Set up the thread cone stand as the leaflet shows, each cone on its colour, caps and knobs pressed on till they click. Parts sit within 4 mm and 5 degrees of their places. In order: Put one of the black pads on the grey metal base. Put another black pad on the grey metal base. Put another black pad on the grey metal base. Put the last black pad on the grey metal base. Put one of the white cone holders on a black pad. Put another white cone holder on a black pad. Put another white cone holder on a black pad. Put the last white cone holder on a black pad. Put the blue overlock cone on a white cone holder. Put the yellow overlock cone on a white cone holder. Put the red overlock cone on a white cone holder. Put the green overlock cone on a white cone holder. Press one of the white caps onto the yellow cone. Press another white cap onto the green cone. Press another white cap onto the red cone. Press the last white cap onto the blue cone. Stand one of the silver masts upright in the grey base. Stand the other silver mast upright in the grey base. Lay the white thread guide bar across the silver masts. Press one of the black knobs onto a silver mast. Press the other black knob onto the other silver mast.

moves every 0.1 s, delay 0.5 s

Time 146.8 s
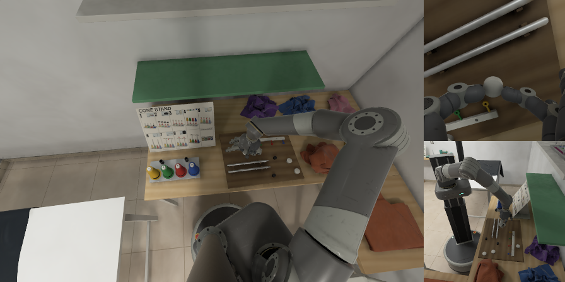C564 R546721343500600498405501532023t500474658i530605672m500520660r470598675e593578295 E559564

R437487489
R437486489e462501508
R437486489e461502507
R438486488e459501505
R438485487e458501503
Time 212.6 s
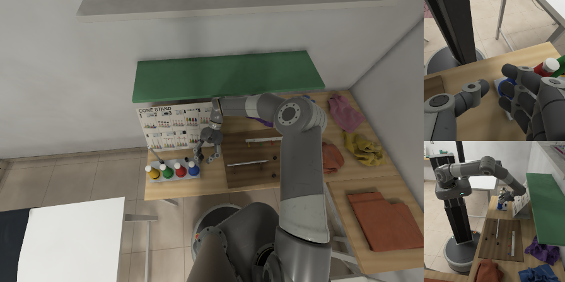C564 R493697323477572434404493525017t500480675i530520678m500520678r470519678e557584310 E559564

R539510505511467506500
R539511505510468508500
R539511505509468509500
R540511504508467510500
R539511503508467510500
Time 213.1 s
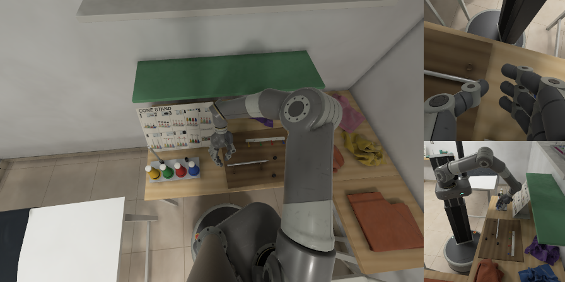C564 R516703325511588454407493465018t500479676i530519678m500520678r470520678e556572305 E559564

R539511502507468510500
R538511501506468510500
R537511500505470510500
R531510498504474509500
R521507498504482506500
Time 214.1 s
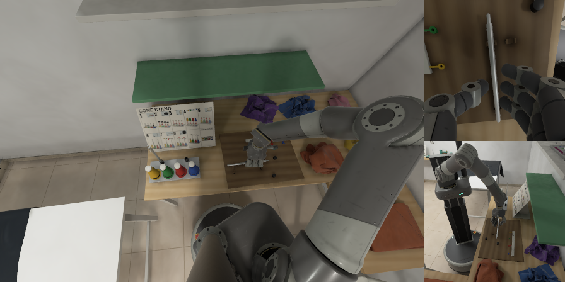C564 R558715330503600497504497400018t500479676i530519678m500520678r470520678e590564290 E559564

hold
R500509501
R500518501
R500525500
R500527500
R501522500
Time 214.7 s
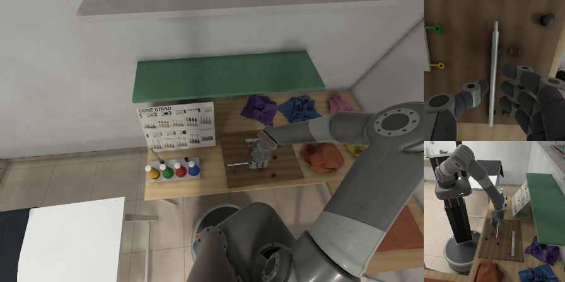C564 R561717329500600500513500401018t500479676i530519678m500520678r470520678e594564287 E559564

R500513500
R500506500
hold
hold
Rt500504500i500496500m500495500r500496500
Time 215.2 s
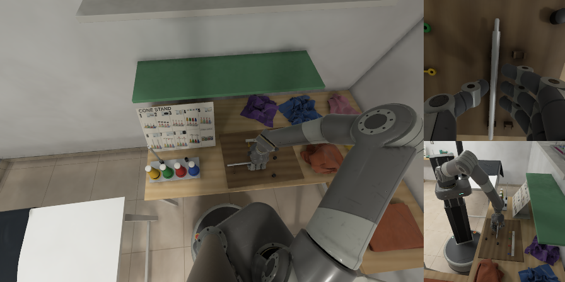C564 R561727330500600500513500401018t500479676i530519678m500520678r470520678e593572292 E559564

Rt500505500m500494500
Ri500495500r500496500
Rt500505500i500495500m500494500r500495500
Rt500500499i500495500m500499499
Rt500499500i500500499r500495500
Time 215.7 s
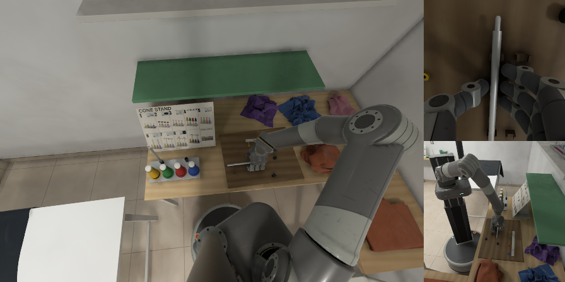C564 R561731330500600500513500401018t500479676i530519678m500520678r470520678e592575294 E559564

Rt500504498i500499499m500497498r500499499
R500500500t500510496i500497498m500494498r500498498
Rt500515495i500493498m500492498r500496498
Rt500514495r500494498
hold
Rm500491497
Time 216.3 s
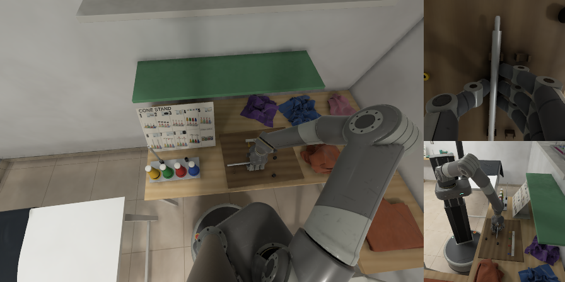C564 R561730330500600500513500401010t500482676i530514678m500515678r470514678e592575294 E559564

Ri500493497r500493497
hold
hold
R499488500500501499500
R496477500499504498500
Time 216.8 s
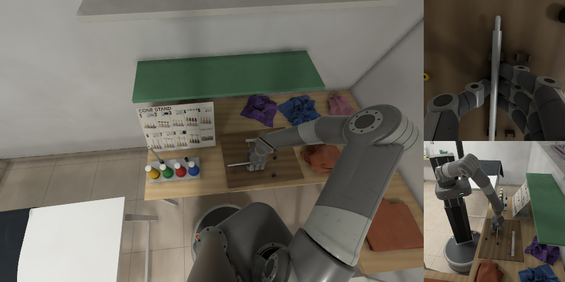C564 R561731330500600500513500401007t500484675i530514678m500514678r470514678e592575294 E559564

R486472500498513494500
R477472500497523490500e466480507
R470476500496529488500
R468481498495532487500
R467485496494533486500
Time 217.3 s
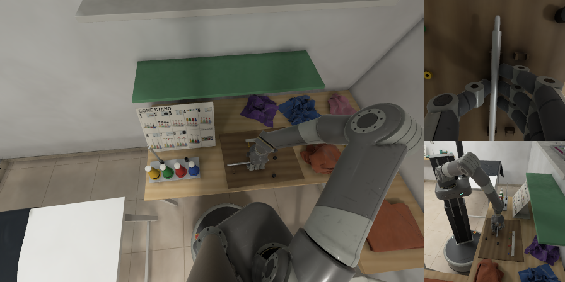C564 R561727330501600500512500401007t500484676i530514678m500514678r470514678e592573293 E559564

R466487494493534487500
R465487493492534488500
R467487493491533490500
R467487493490533491500
R467488492489533492500
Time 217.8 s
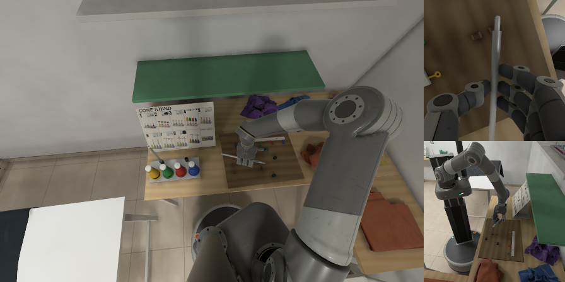C564 R547714329519598488463496407006t500484676i530514678m500514678r470514678e574564297 E559564

R466488492487532494500
R466488493486532496500
R467489494485532498500
R467489495484531500500
R466489497484531502500
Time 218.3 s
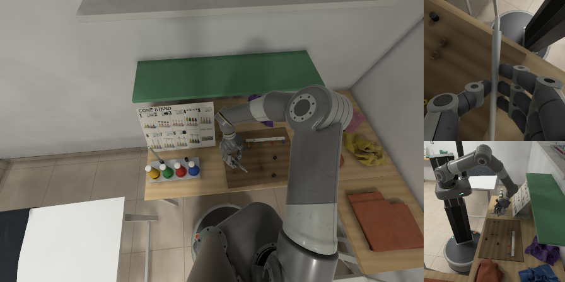C564 R528706324521588458413497450006t500484676i530514678m500514678r470514678e558569304 E559564

R466490499483531503500
R466490502483529506500
R464489505483528508500
R463488510482527510500
R463488513482526512500
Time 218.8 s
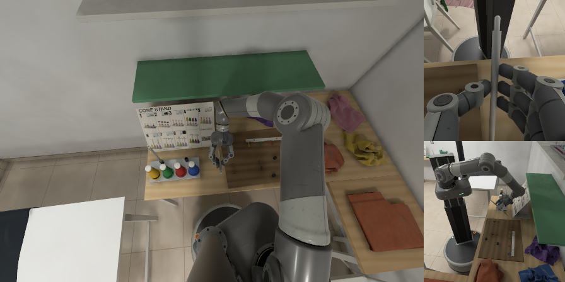C564 R508699320491571431400497510006t500484676i530514678m500514678r470514678e555581309 E559564

R462489516484525514500
R462489518486524515500
R464489518487523516500
R467491517489521515500
R475494513493516512500
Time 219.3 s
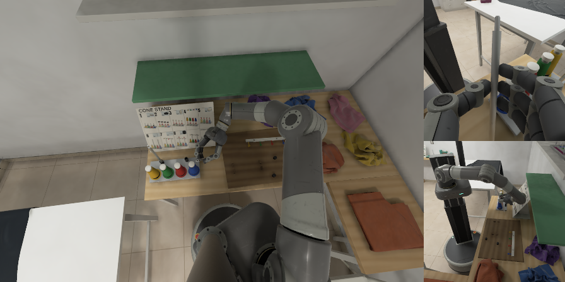C564 R486692323445542427420499560006t500484676i530514678m500514678r470514678e564596311 E559564

R484496507496511508500
R493498503498506504500
hold
hold
hold
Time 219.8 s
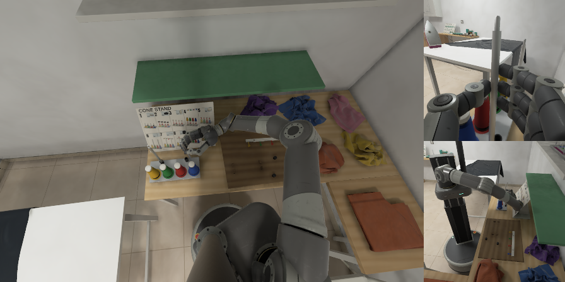C564 R465685333414506450450501586006t500484676i530514678m500514678r470514678e571614310 E559564

hold
hold
R500500499
hold
hold
hold
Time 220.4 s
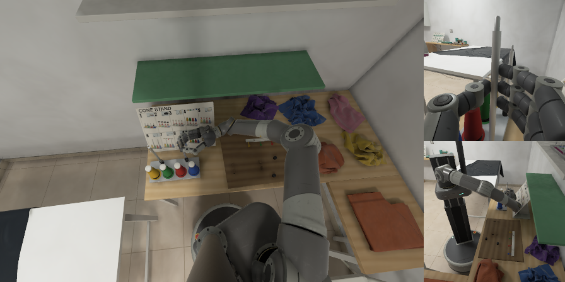C564 R463684334410500456456501590006t500484676i530514678m500514678r470514678e574619309 E559564

R500505499
R499510499500500501500
R499511499
R500511499
R501515499
R500517500
R500516500
R500512500
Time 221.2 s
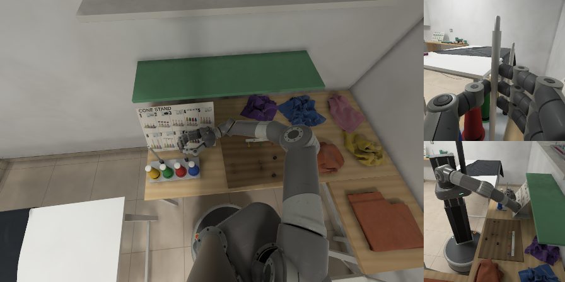C564 R462687334410500456456500590006t500484676i530514678m500514678r470514678e573621309 E559564

R500506499
hold
hold
hold
Rt500506498i500497499m500496499r500497499
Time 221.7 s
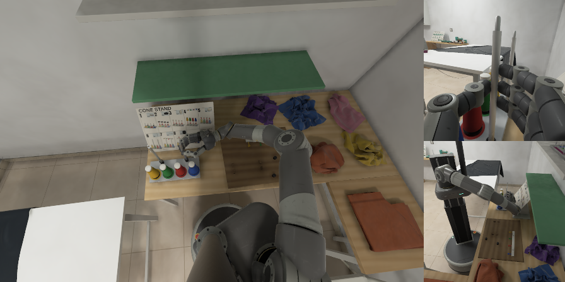C564 R462695334410499456456500590006t500484676i530514678m500514678r470514678e571628309 E559564

Rt500501500i500499500m500499500r500499500
Rt500498500i500502500m500502500r500502500
Rt500497500i500503500m500503500r500503500
Rt500496500i500504500m500504500r500504500
Rt500492500i500508500m500509500r500508500
Rt500493500m500507500r500506500
Rr500505500
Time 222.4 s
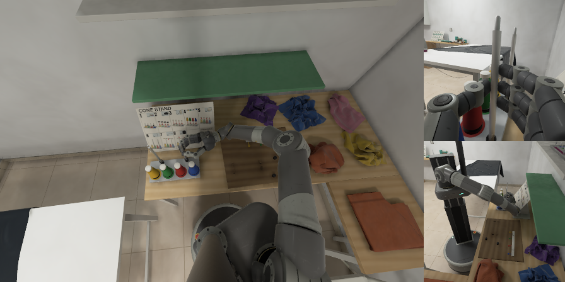C564 R462696334410499456456500590008t500483676i530514678m500514679r470514678e570629309 E559564

hold
hold
R504500502
R512500506
R514497507
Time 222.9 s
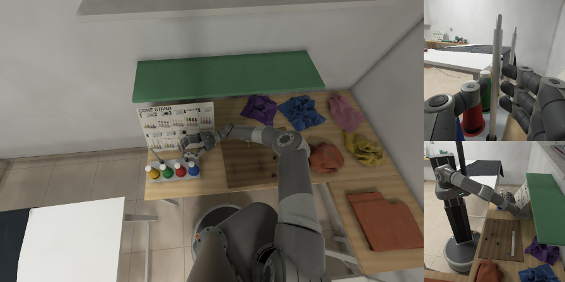C564 R462696334410499456456500590022t500476676i530521678m500522679r470521678e570629309 E559564

R510491504
R504490501
R501495501
hold
hold
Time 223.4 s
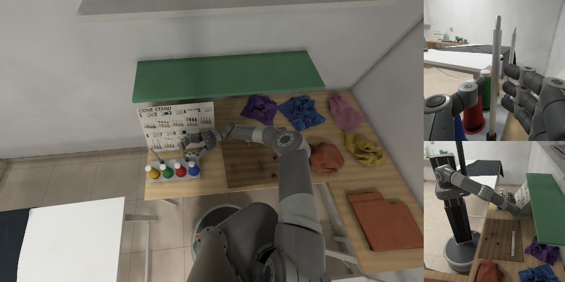C564 R465696335410499456456500590026t500474676i530523678m500523679r470523678e571629309 E559564

hold
Rt500497501i500505502m500503501r500505502
Rt500482505i500523504m500519504r500523504
Rt500457506i500557503m500543505r500557503
Rt500440500i500580488m500556500r500580488
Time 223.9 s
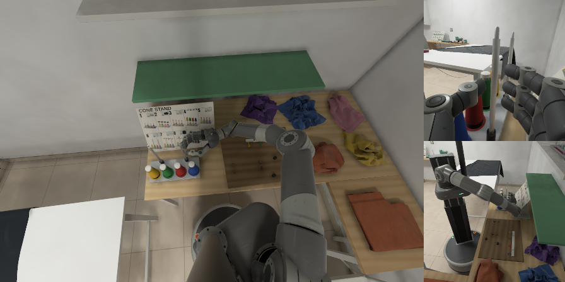C564 R467693336410499456456500590026t500474676i530523678m500523679r470523678e573627308 E559564

Rt500448496i500572480m500550495r500572480
Rt500465493i500543481m500531494r500544481
Rt500484495i500520488r500521487
Rt500493497i500512491r500512491
Ri500510492r500509492
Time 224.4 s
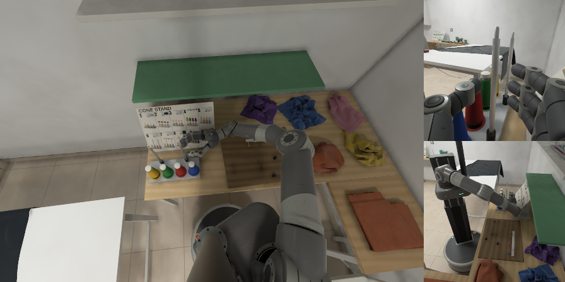C564 R467693336410499456456500590057t500460681i530545683m500540683r470545683e573627308 E559564

R501500499t500503499m500495500
R504500500500500499500t500511500m500488500
R508500501501500498500
R513500501501500498500t500510499m500490499r500501500
R518500500502499497500t500508499m500490499
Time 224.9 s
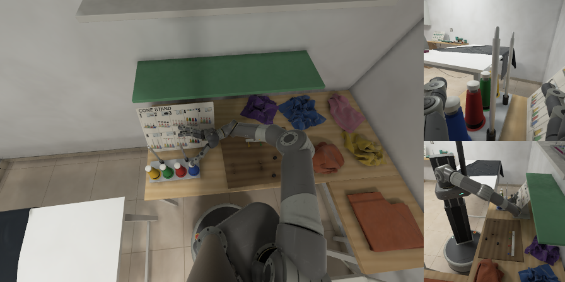C564 R467693336410499456456500590153t500409677i530617663m500590678r470618662e573627308 E559564

R523501501502499496500t500507499m500489499
R527501502503500495500t500506500m500489500
R530501502503499494500t500507500m500488500
R532501501504499494500t500507500m500487500
R532502502504500494500t500508500m500488500
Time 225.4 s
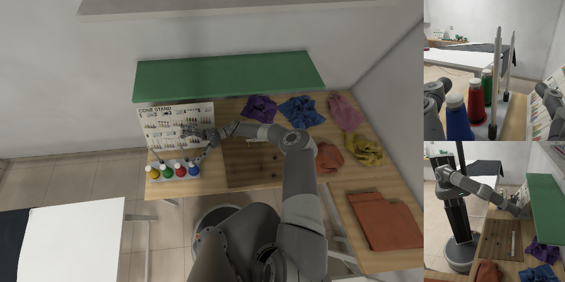C564 R471694337410502456456500590136t500419677i530624657m500578679r470625656e575625308 E559564

R533502502504500493500t500508500m500488500
R532501502503499493500t500509500m500488497
R532501502503499493500t500509500m500488493
R532502502504500493500t500510499m500488487
R533503503504501493500t500510500m500487485
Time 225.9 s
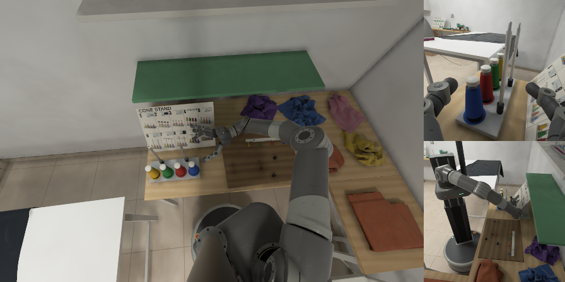C564 R486695338411513456456499590109t500429676i530624657m500560678r470625657e583617306 E559564

R532504504504501493500t500510500m500489489
R531505506504501493500t500509498m500489494
R530506508504501492500t500511491m500498498
R530507509504502491500t500512487m500496499
R528507510503502491500t500513484
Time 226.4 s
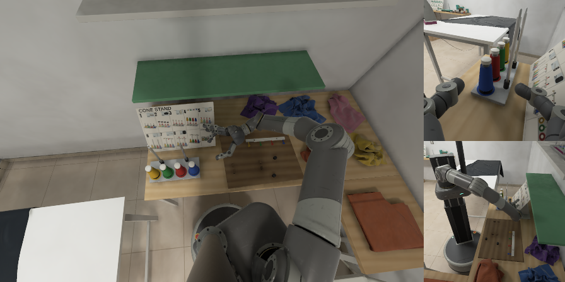C564 R504696339414528458456499590078t500440676i530624657m500541671r470625657e590607303 E559564

R528508511503502492500t500512488
R528509512504503491500t500509493
R528510512504503491500t500507498m500499500
R528509512503503491500t500495505i500500501m500496499r500499501
R528509512503503491500t500500503i500495504m500488495r500497503
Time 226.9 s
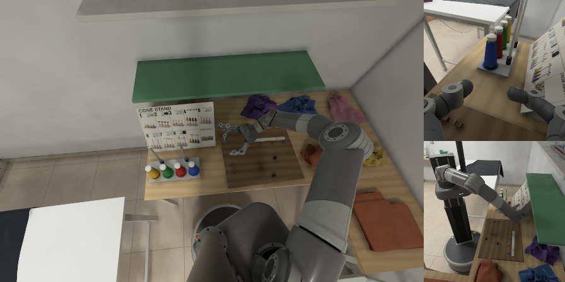C564 R522699343418543463459498591050t500456670i530624657m500529660r470625657e595600300 E559564

R528509512504504491500t500501500i500500501m500500501r500499500
R527509511504504490500t500505497m500503501r500500499
R528509511503504490500t500504498r500502498
R527509512503504491500i500504496m500503501
R527510512503504491500i500502498
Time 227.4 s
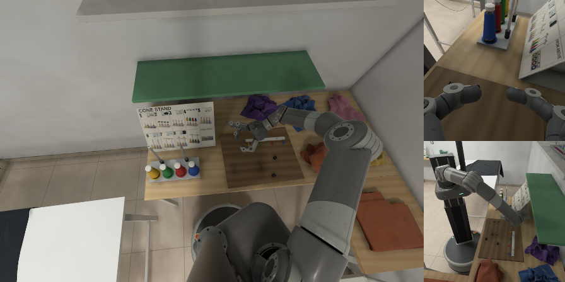C564 R537705350424558471463499593035t500469658i530625657m500526660r470625657e596597299 E559564

R528510512503504490500i500502498
R527509512503505490500i500504497
R527509511503505490500
R527510510503505490500i500502498
R527510510503505490500
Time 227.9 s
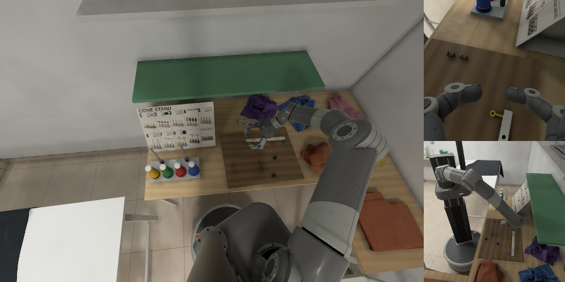C564 R553710357434572480470499595033t500470658i530623659m500526660r470625657e597594298 E559564

R527509511503506490500
R526509510503506491500
R523508509503505492500
R521507508503504492500
R517506507502504493500
